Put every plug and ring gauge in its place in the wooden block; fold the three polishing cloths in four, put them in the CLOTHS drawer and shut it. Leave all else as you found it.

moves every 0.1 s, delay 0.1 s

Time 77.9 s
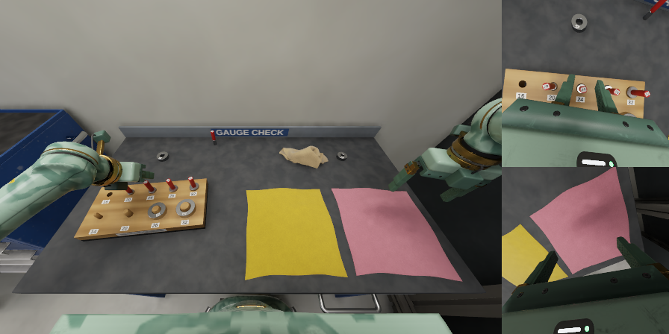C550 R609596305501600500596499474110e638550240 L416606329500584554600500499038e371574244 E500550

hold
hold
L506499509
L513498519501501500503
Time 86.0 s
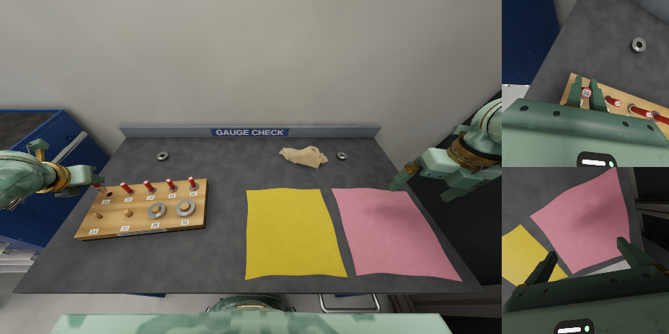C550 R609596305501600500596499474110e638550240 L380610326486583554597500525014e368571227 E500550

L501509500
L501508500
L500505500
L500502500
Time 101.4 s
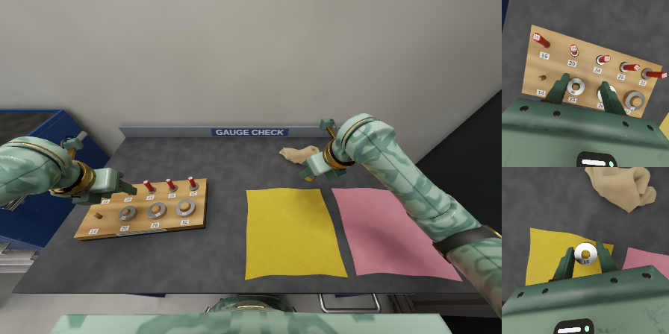C550 R546604328485593535591500541039e605588271 L411601315495593537599500514058e368566244 E500550

L523488536506504501500e523527538
L524491535505505501500e524521537
L525493534504505500500e525518535
L527494535504505500500e528516534
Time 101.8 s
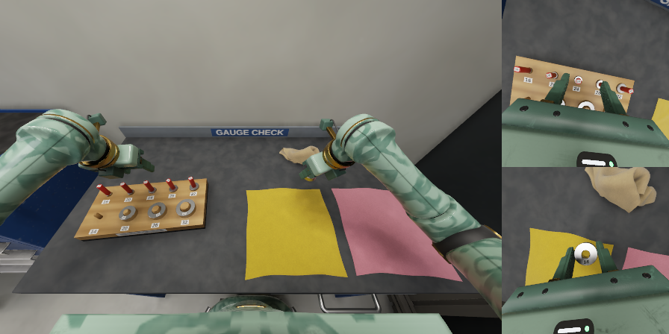C550 R546605328485593535591500541039e605588271 L421596331497590544600500508058e379576261 E500550

L529496535504505500500e530514533
L530497535504505500500e531512531
L525498529504503500500
L519499521503502500500
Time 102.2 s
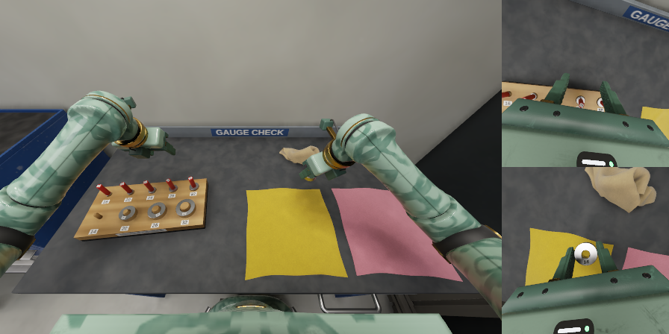C550 R546604328485593534591500541039e605588271 L434594346500588548600500501058e391580274 E500550

L510500510
L503500503
hold
hold
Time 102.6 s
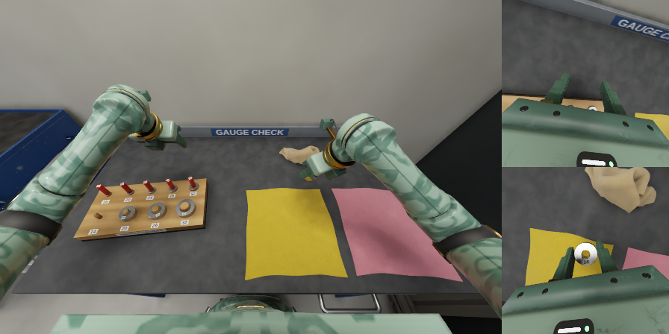C550 R546604328485593535591500541039e605588271 L438594350500587550600500499058e394581277 E500550

hold
hold
hold
L499500499
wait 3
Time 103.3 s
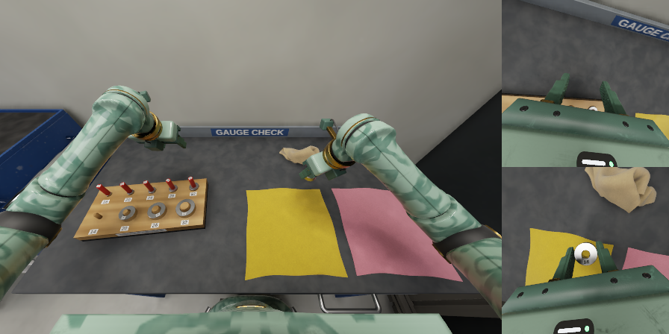C550 R546604328485593534591500541039e605588271 L437594350500587550600500499058e394581276 E500550

B500503500
B499511500
B498520500
B498528500
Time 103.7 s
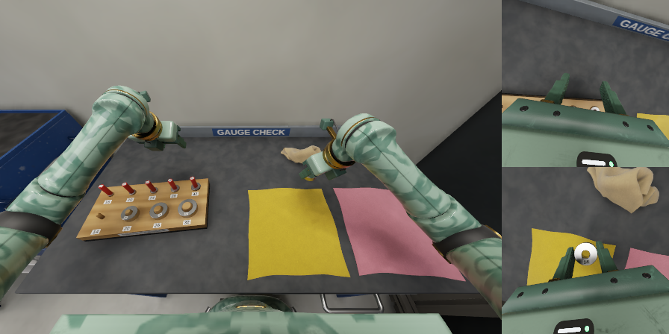C550 R546605328484593534591500541039e604588271 L437594350500587550600500499058e394581276 E500550

B497535500
B496541500
L499500499 B496546500
B495551500
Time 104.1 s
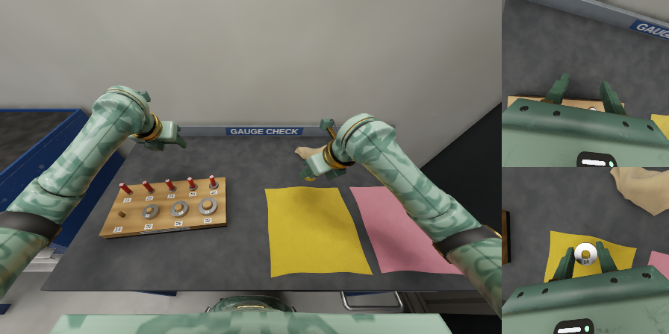C550 R546604328485593534591500541039e605588271 L437594350500587550600500499058e394581276 E500550

B495554500
B495554500
B495554500
B496552500
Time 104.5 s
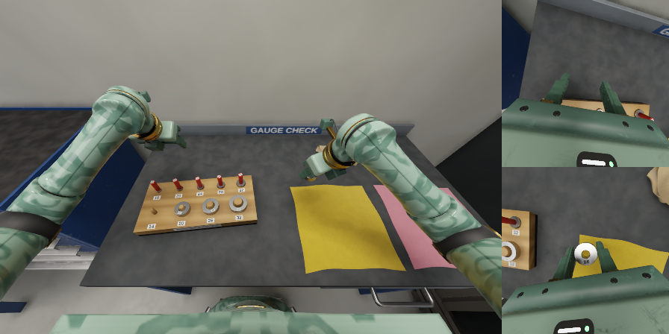C550 R546604328485593534591500541039e605588271 L437595350500587550600500499058e394581276 E500550

B496548500
B496543500
B496537500
B497530500
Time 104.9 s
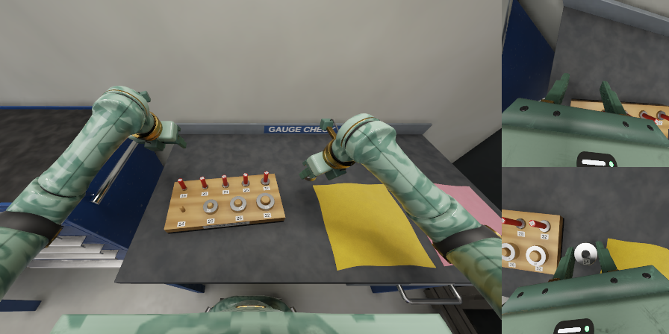C550 R546604328485593534591500541039e605588271 L437595350501587550600500499058e394581276 E500550

B498521500
B499513500
hold
hold
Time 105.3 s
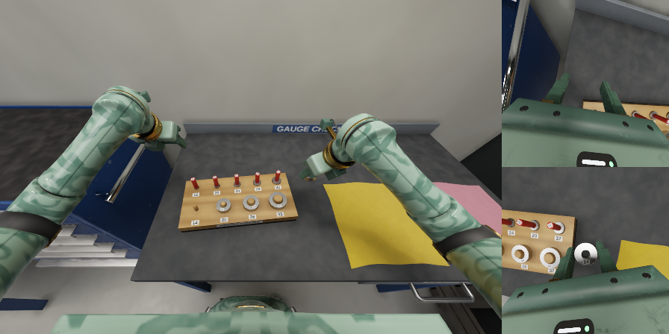C550 R546604328485593534591500541039e605588271 L437595350501587550600500499058e394581276 E500550

hold
hold
hold
hold
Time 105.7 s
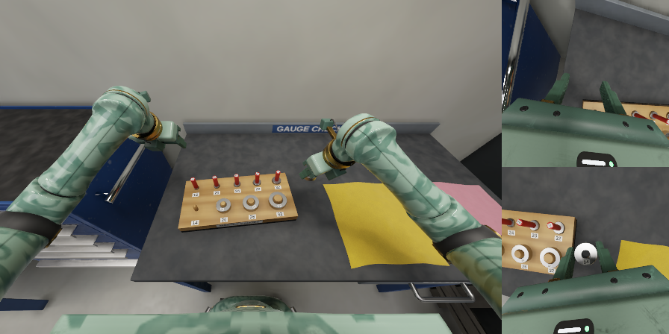C550 R546604328485593534591500541039e605588271 L437595350500587550600500499058e394581276 E500550

hold
R489499494500499500500
R476499488500498500500
R466499484500498500500
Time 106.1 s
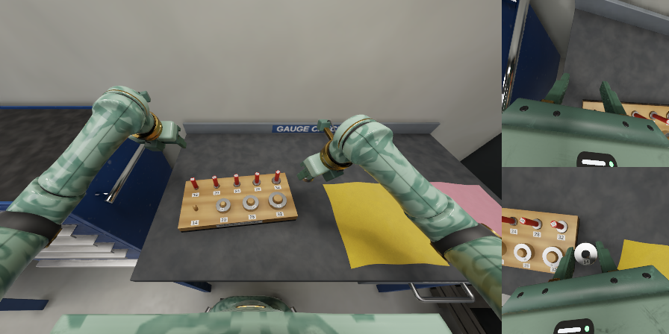C550 R541605326484593534591500542039e603588273 L437595350500587550600500499058e394581276 E500550

R460499483500497500500e476503516
R457499483500497500500e471504518
R455499483500497500500e469502518
R455498485500496501500e468500518
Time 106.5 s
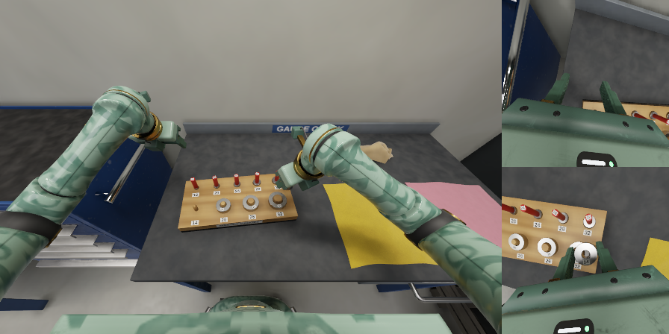C550 R522605319483593534589499546039e591589281 L437595350500587550600500499058e394581276 E500550

R455498486500496501500e466499516
R455499487500497500500e463499515
R455499489500497500500e460499512
R454499491500497501500e459500509
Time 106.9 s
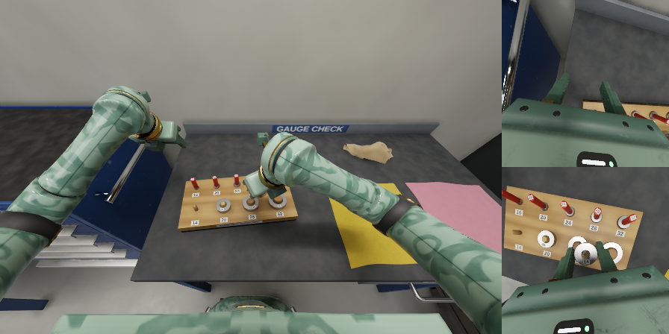C550 R502605314482593533586499550039e574588287 L437595350500587550600500499058e394581276 E500550

R453499493500497501500e458500506
R453500494500497501500e457500503
R453500495500497501500e457499500
R453500496500497501500e458499497
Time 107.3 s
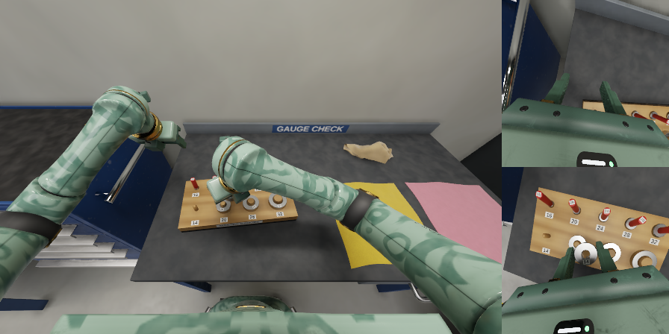C550 R481605311480593531584500554039e555588289 L437595350500587550600500499058e394581276 E500550

R454501497500497501500e459497494
R454504498e460496492
R456506500
R465505501
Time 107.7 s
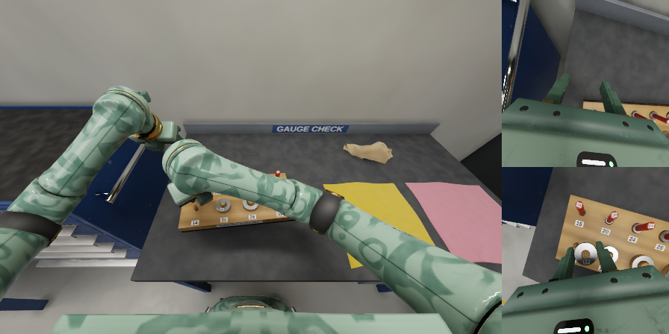C550 R461607311480593530583500556039e537585287 L437595350500587550600500499058e394581276 E500550

R477503501
R489502501
hold
hold
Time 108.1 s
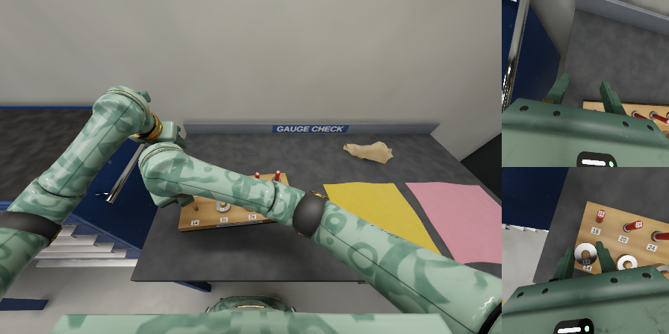C550 R454609311479593531583500556039e532584285 L437595350500587550600500499058e394581276 E500550

hold
R504502498
R507506496
R508510495
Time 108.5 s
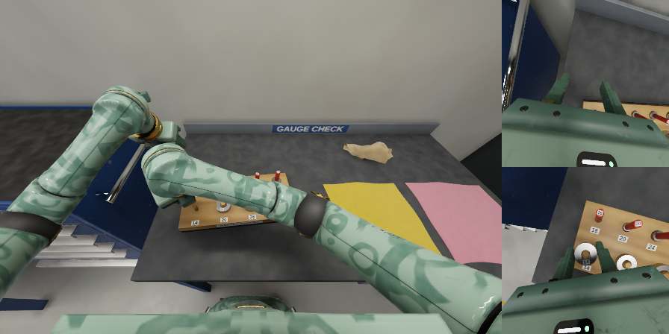C550 R456610311479593531583501556039e534585285 L437595350500587550600500499058e394581276 E500550

R507512496
R505510498
R503508498
R501504499
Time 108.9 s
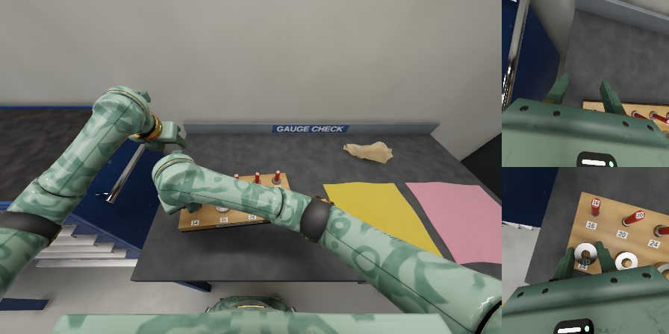C550 R458615309479593531583501556039e537588284 L437595350500587550600500499058e394581276 E500550

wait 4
R500499499
hold
R500499499
hold
hold
R500501499
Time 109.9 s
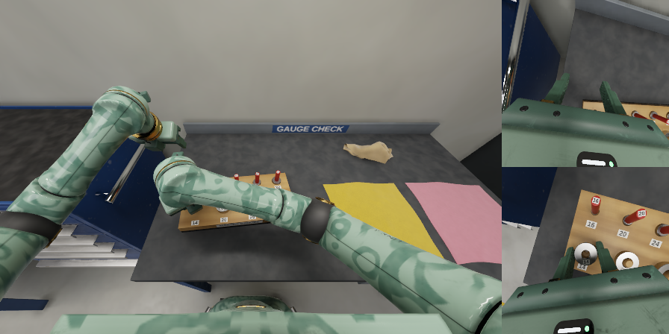C550 R458615309479593531583501556039e537588284 L437595350500587550600500499058e394581276 E500550

R500503499
R500505500
R500507500
R500508499
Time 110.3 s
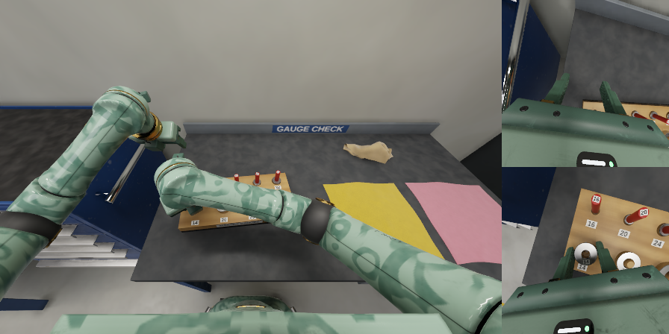C550 R458617309479593531583501556039e537589283 L437595350500587550600500499058e394581276 E500550

R501508499
R501509499
R500509499
R500507499
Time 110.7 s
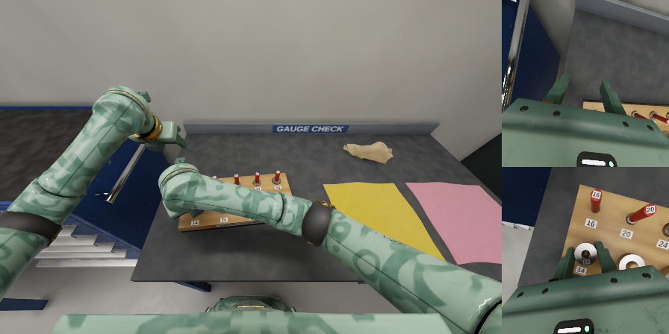C550 R458621310479593531583500556039e538590283 L437595350500587550600500499058e394581276 E500550

R500505499
hold
R501500499
hold
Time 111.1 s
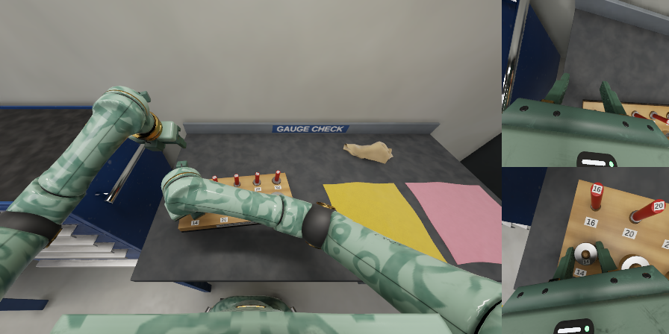C550 R458623310479593531583501556039e538591282 L437595350500587550600500499058e394581276 E500550

hold
R500500499500500500513
hold
hold
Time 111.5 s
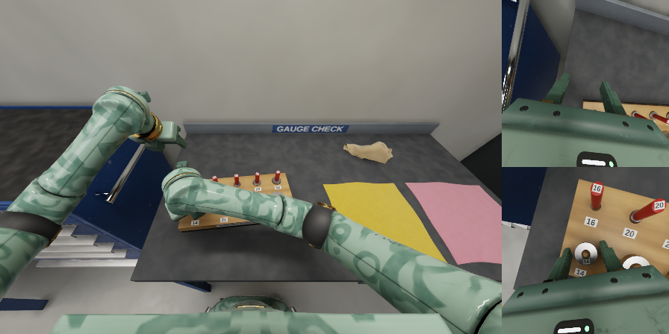C550 R458623309479593531583501556052e538591282 L437595350500587550600500499058e394581276 E500550

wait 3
R500487499
R501474499
R501469500
R503471499500501499500
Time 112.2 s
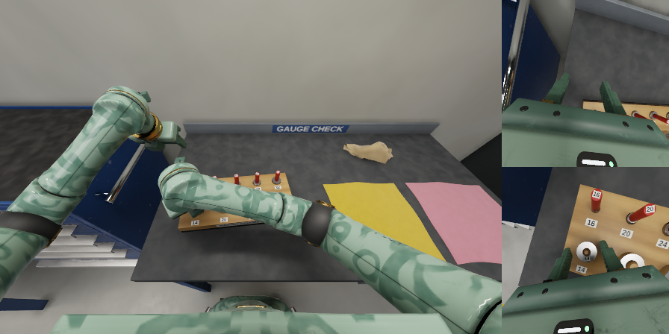C550 R458616309478593531583501556052e537589284 L437595350500587550600500499058e394581276 E500550

R514475498499502498500
R527480498498503498500e517491515
R539486497497504498500e533486522
R547489497497504498500
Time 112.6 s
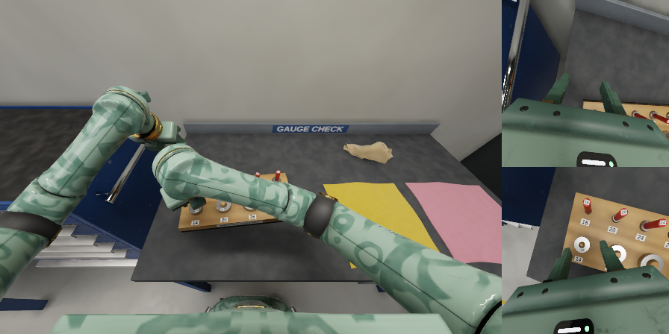C550 R466606309481594530585500553052e544584290 L437594350500587550600500499058e394581276 E500550

R549492497497504498500e546483519
R548495498497504498500e547480517
R546497500497503498500e544485510
R543499501497503498497e540491503
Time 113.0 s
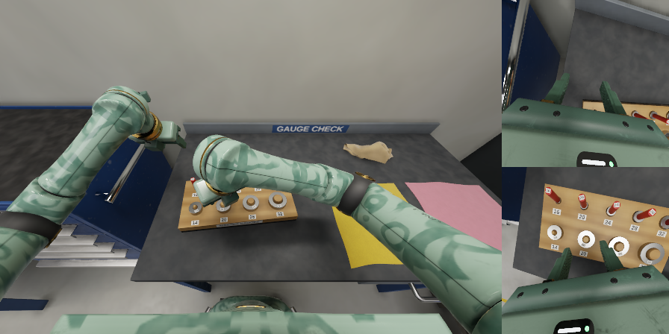C550 R487602308484595528587500549052e564578296 L437595350500587550600500499058e394581276 E500550

R541500501497503498500e538494499
R542499501497503498500e538494497
R541499502497504498500e537495494
R542500502497504498496e537495491
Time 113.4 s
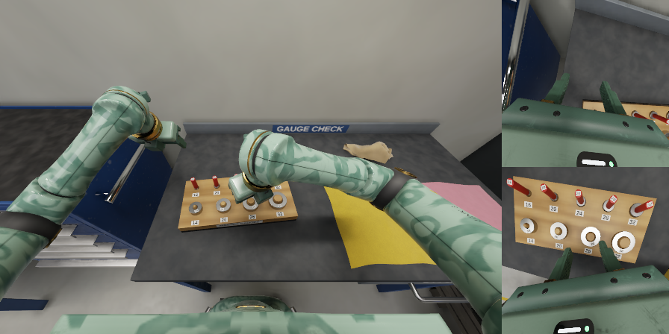C550 R505601308487596525589500545049e580576294 L437594350500587550600500499058e394581276 E500550

R542500502497503498500e538496488
R542500503497503499500e537497485
R541500503497503499500e536497484
R541500504497503498497e534496482
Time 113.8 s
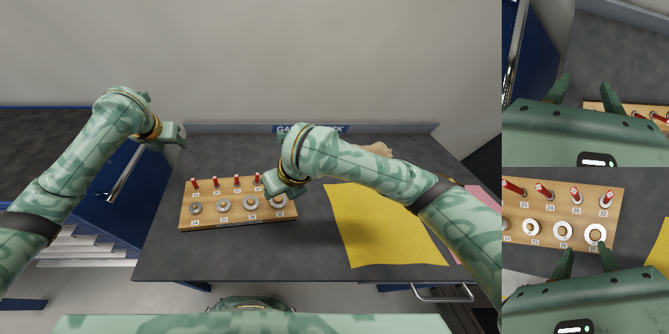C550 R521601309489597522591501541045e593575290 L437595350500587550600500499058e394581276 E500550

R542500504497503498500e533495480
R542500505498504498500e532495478
R542501505498504499500e529496477
R541500506498503499500e527495477
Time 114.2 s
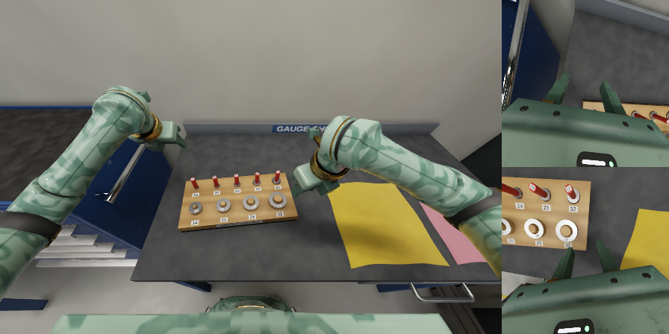C550 R541601311492598519593500536042e611573278 L437595350500587550600500499058e394581276 E500550

R532500505498502499500e519495482
R521500504499502499497e511496488
R511500502e505498494
hold
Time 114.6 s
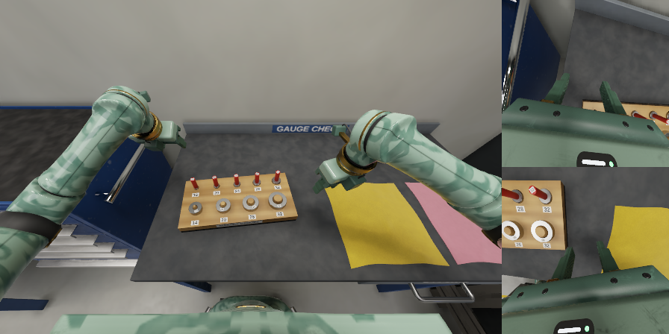C550 R554602313494598517594500533039e617572272 L437595350500587550600500499058e394581276 E500550

hold
hold
hold
hold
E492498
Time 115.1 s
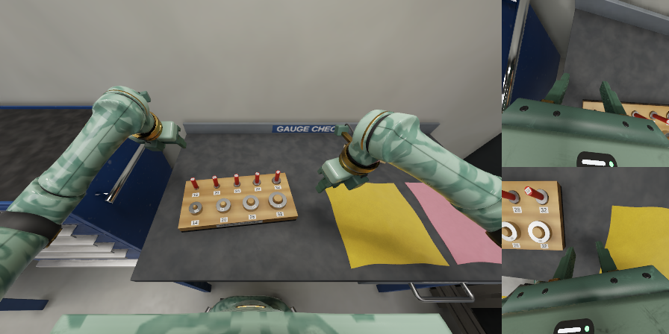C550 R554602313494598517595500533039e617572272 L437595350500587550600500499058e394581276 E500550

E470493
E437485
R500499499 E404477
E381472
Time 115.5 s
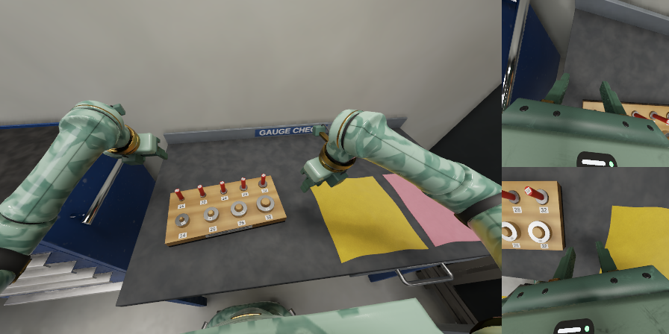C547 R534603323490598515585500553039e605573296 L412596333489587549598500522058e386582251 E487547

E372469
E378471
E400476
E434484
